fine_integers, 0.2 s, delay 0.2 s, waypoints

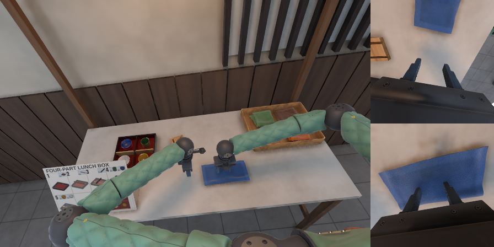R 602 208 840, -1 -1 -100, 2 -100 1, 56. L 581 405 927, 1 0 -100, -100 0 -1, 55. Base. Camera 46 353 1878, 67 4 -74, -6 -99 -10
60168,20801,84036,31359,253,-97,5553,58068,40464,92705,-22211,22120,-31,5534,0,0,0

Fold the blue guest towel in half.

60461,21126,82100,31373,257,-64,5553,58039,40439,92732,-22183,22091,-126,5534,-11,-65,-4
